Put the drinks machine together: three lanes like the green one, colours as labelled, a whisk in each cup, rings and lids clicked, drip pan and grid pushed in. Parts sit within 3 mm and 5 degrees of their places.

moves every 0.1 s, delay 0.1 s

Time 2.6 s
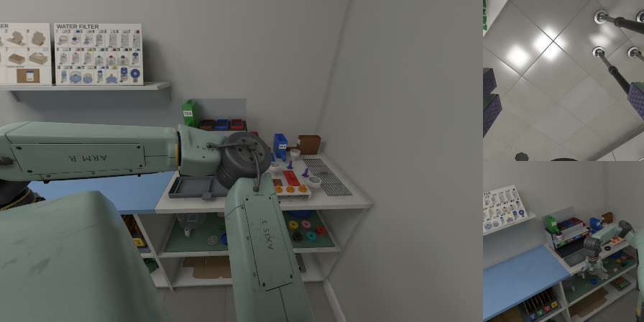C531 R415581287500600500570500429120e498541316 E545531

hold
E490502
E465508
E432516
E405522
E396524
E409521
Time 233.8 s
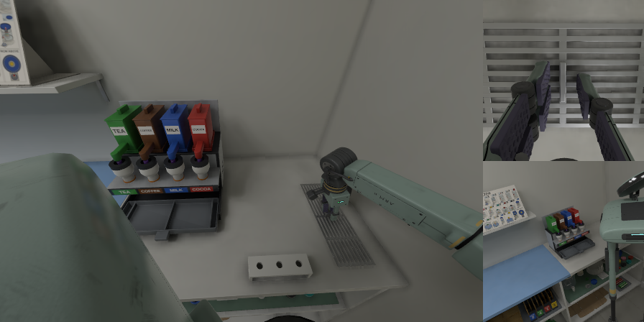C538 R581628335526597501504500400020e598563250 E542538

hold
hold
hold
hold
hold
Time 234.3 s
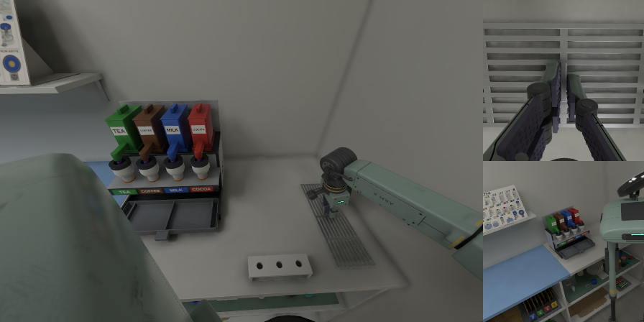C538 R581628335526597501504500400006e598563250 E542538

hold
hold
hold
R496487500500497500500
R490474499500494500500e498490499
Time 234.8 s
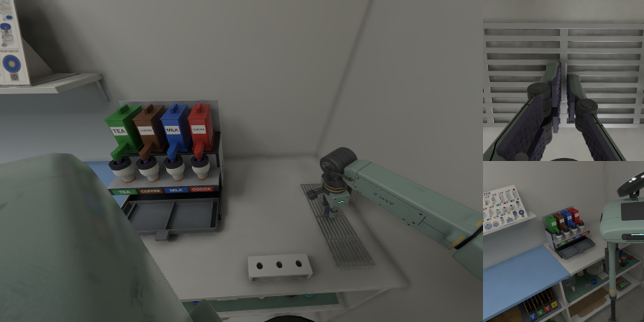C538 R581628335526597501504500400005e597563250 E542538

R473466496500488500500e498487498
R457469494500481500500
R445473493500475500500
R440479493500472500500
R436484492500469500500
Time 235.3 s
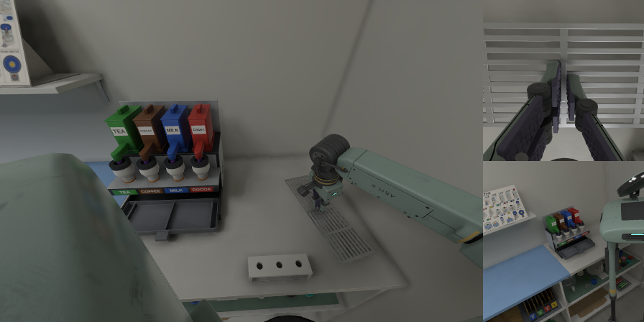C538 R562613332524597510535500406005e596556251 E542538

R435488492499467500500
R435492492499466500500
R435495492500465501500
R435498492500465501500
R434501492500466501500
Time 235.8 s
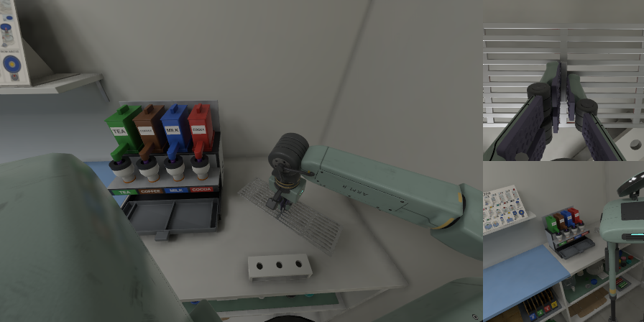C538 R528608328515596522583500444005e592554265 E542538

R434502493500469501500
R433501492500470501500
R432501492500473500500e470499553
R434501494500478500500e464497553
R433502497500485501500e454491552
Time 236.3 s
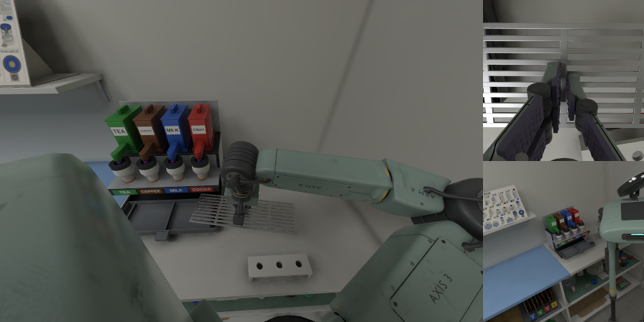C538 R493609324502596526600499494005e577553291 E542538

R435501499500493501500
R436501502e441493547
R434501506e436507548
R435502510e436509540
R436503512
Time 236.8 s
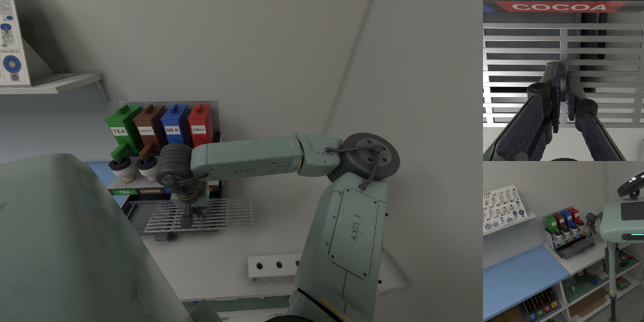C538 R458610326499597526600499504005e546551316 E542538

R442504512
R449507511
R467512508
R484514505
R495510503
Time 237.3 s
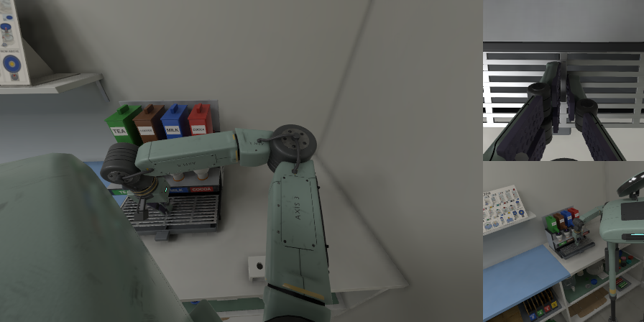C538 R434614330499597526600499504005e524553323 E542538

hold
hold
hold
hold
R501504500
R501508500
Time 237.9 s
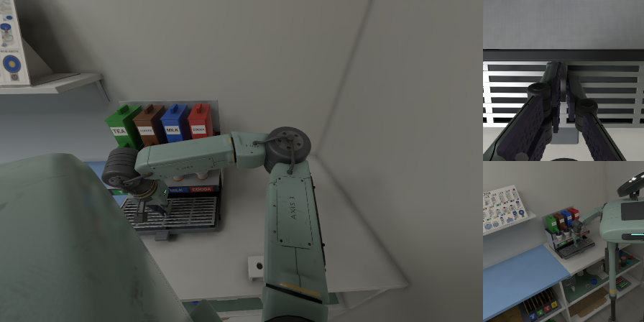C538 R433616331499596526600500504005e524554323 E542538

R500512500
R500512500
R500507499
hold
R500501500
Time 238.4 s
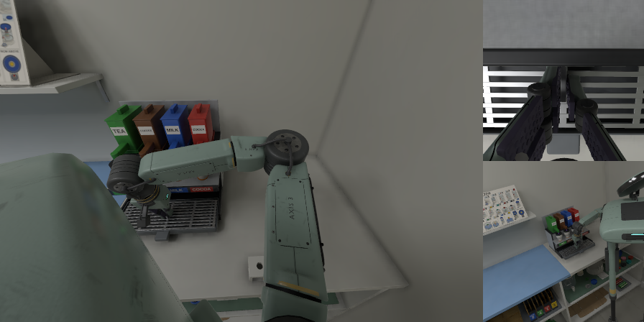C538 R433621331499596526600500504005e523555324 E542538

R500501500
R500500500
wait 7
R500499500500500500516
R500500500
hold
hold
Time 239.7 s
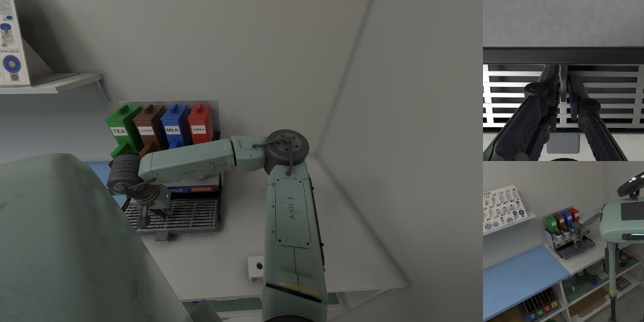C538 R433621331499596526600500504017e523555324 E542538

hold
hold
hold
R500493500
R500483500500500500533
R500479494
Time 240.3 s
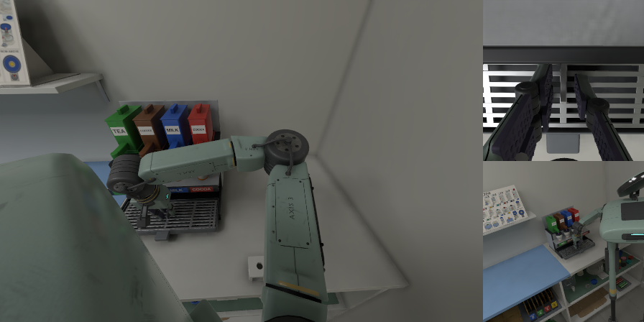C538 R433620331499596526600500504022e523555324 E542538

R501483484499500500500
R502494469496500500500
R503505455492500499500
R502516454491499499500
R501524465493500499500
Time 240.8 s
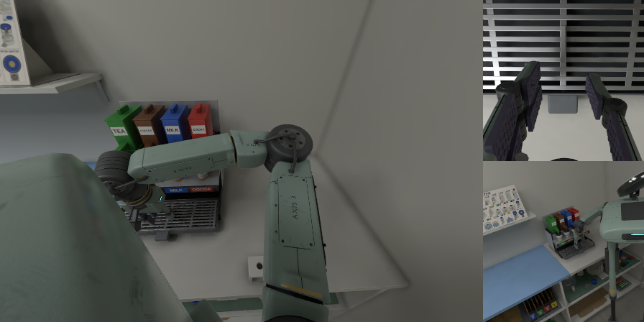C538 R434614319499598521600500504050e523552323 E542538

R501526481495500500500
R500524492
R500516498499500500500
hold
hold
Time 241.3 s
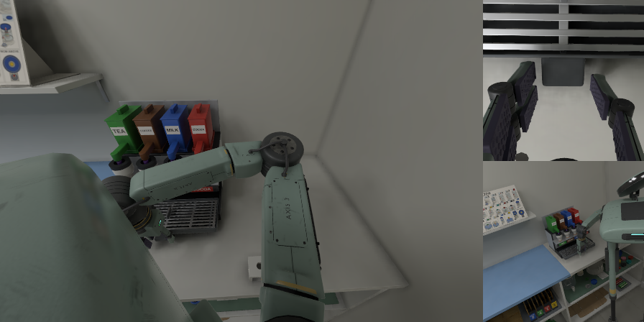C538 R434626309499599514600500505055e521558325 E542538

R500500500500500500480
hold
hold
hold
hold
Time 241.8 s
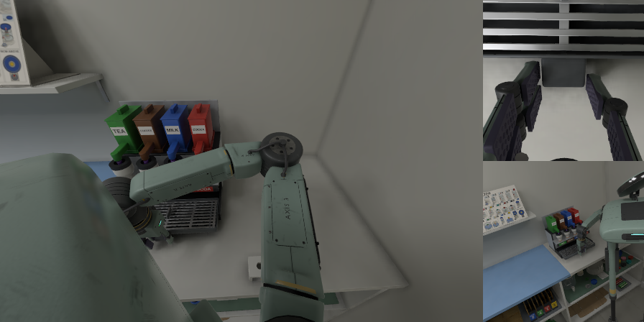C538 R434626309499599514600500505040e521558325 E542538

hold
hold
R500500500500500500493
R500500500500500500504
hold
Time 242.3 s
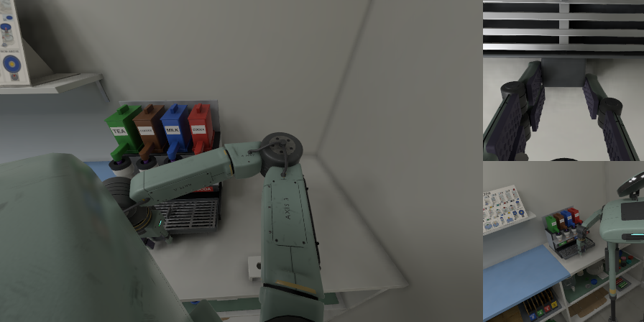C538 R434626309499599514600500505040e521558325 E542538

hold
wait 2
R500500508
R500499515
R499499518
R499499518
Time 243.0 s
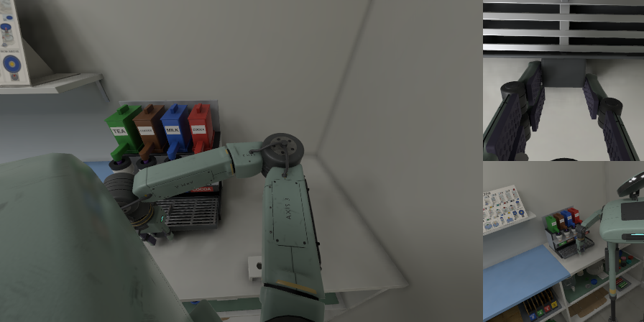C538 R434626314500599513600500505040e522558325 E542538

R499499517
R499500517
R499500516
R500499515
R500499510
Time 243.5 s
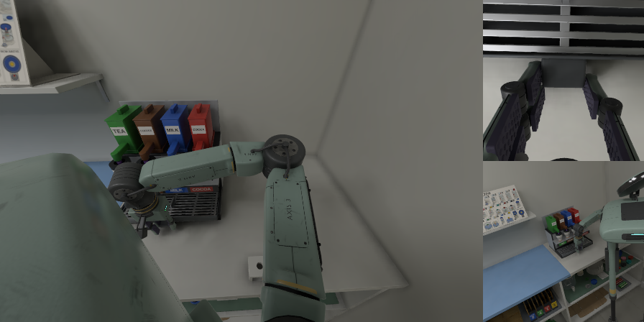C538 R433626322500599513600500505040e523559325 E542538

hold
hold
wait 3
R500499499
R500498499
hold
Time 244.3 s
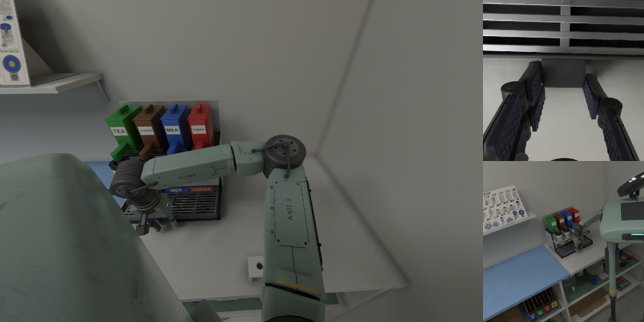C538 R433626323499599514600500505039e523559325 E542538

hold
hold
R500499500501500500513
hold
hold
hold
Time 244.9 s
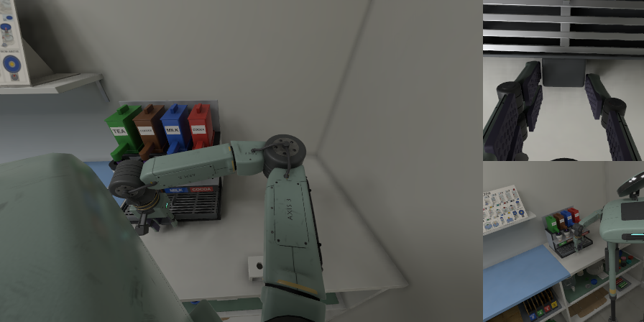C538 R433626323499599514600500505052e523559325 E542538

R500501500
hold
R500494500
R500483499
R500474491
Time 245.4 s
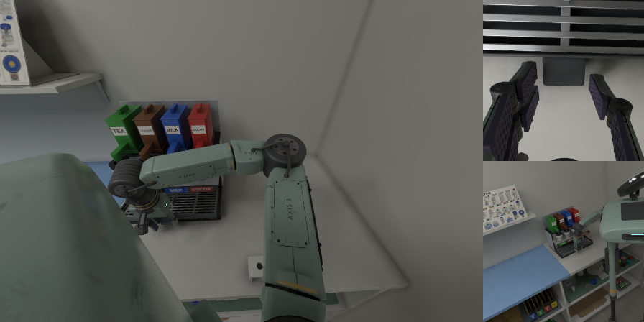C538 R433624323499599514600500505053e523559325 E542538

R501472477502500500500
R502472465504500500500
R502475457506500500500
R502479458506500500500e487484496
R502485466504500500500e486499501
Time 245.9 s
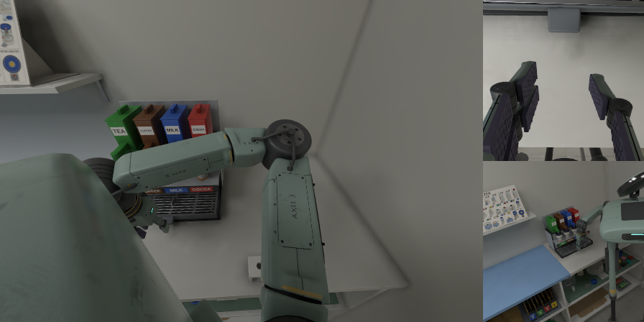C538 R434609306499597522600500505052e520547322 E542538

R501491479502500500500e489507504
R500496491e494506503
hold
hold
hold
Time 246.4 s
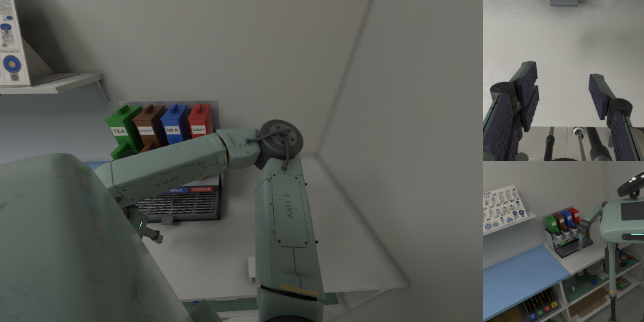C538 R434606300499597524600500505052e517549323 E542538

hold
hold
R500501500
hold
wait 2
R499506514498500500503
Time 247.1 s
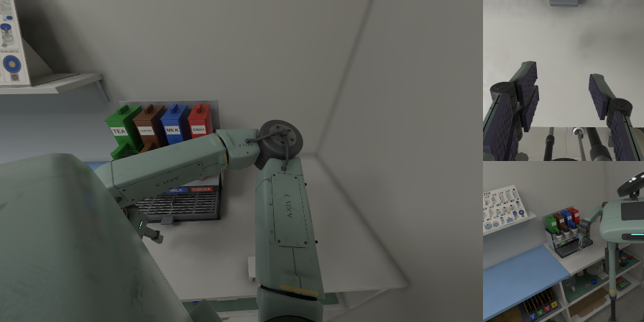C538 R434607300499597524600500505053e517549323 E542538

R498513529497500500500
R498521542494500500500
R498526546493500500500
R499528541495500500500
R499527530497500500500
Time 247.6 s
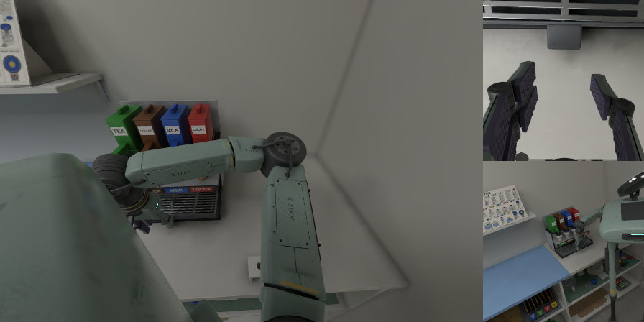C538 R433618319500599515600500505056e523560325 E542538

R499524515
R500521506500500500480
R500512500
hold
hold
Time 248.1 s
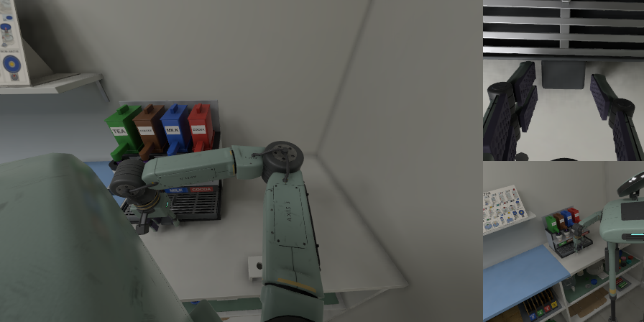C538 R433626323500599513600500505056e523564326 E542538

R500500500
hold
hold
hold
hold
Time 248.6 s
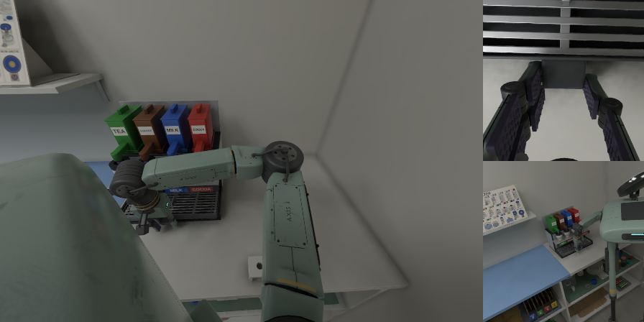C538 R433626323500599514600500505040e523564326 E542538

hold
R500500500500500500493
R500500500500500500504
hold
hold
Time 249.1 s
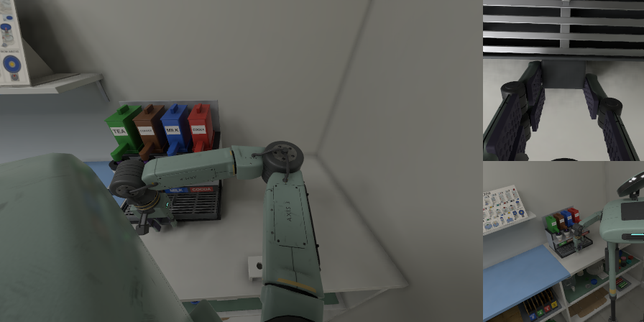C538 R433626323500599514600500505039e523564326 E542538

hold
hold
R500500501
hold
R500500502500499500500
R500500502
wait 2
R500500501501500500513
hold
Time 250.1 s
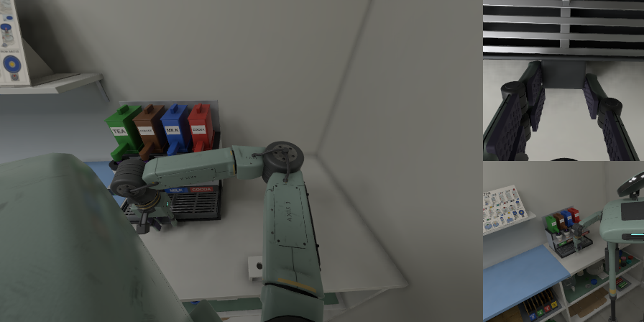C538 R433626324499599513600500506039e523564326 E542538

R500500500500500500500
hold
R500498500
R500488499
R500478496
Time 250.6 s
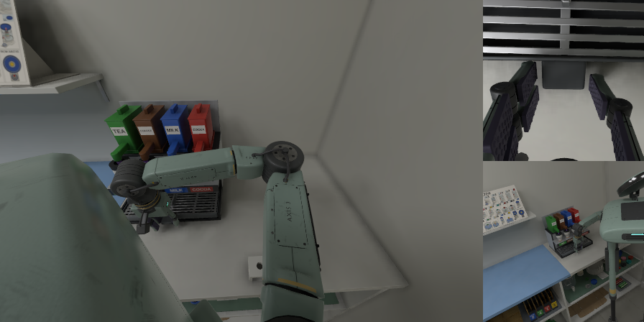C538 R433626324499599514600500506053e523563326 E542538

R500472484501500500500
R501472470503500500538
R502473458505500500500
R502476454507501500500
R502482460506501500500
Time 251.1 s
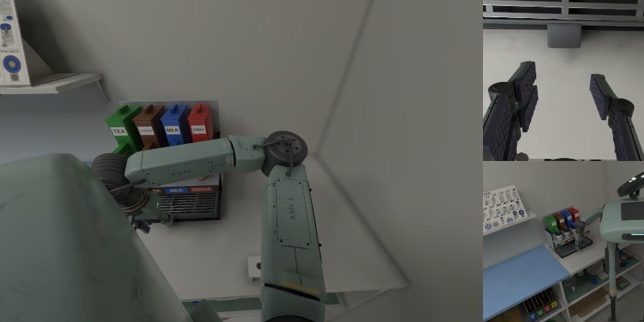C538 R434611310499598519600500505061e520552324 E542538

R502488471503500500500
R501494486501500500500
R500498495
hold
hold
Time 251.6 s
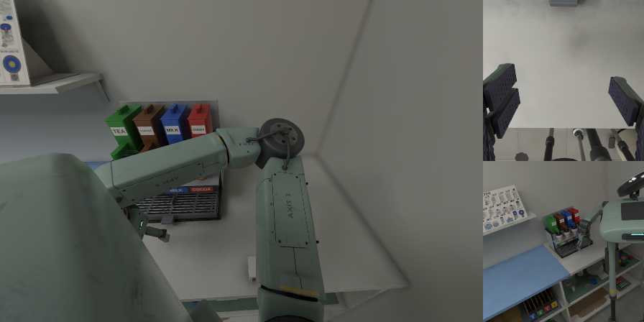C538 R434607300499597525600500505090e517548322 E542538

R500500500
hold
hold
hold
hold
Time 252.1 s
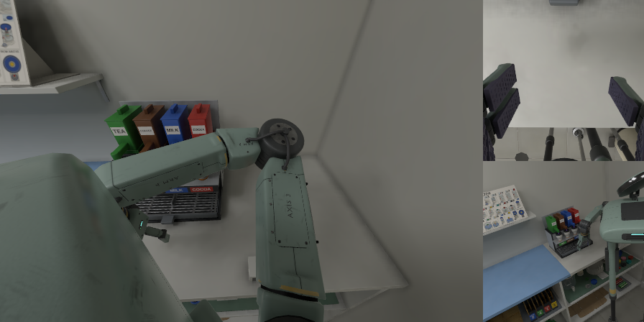C538 R434607300499597524600500505090e517548322 E542538

hold
hold
hold
hold
hold
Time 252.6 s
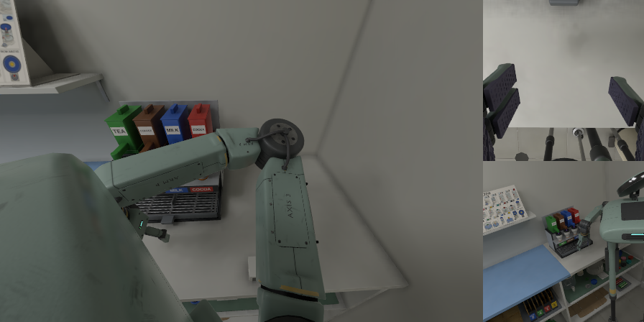C538 R434607300499597524600500505090e517548322 E542538

done
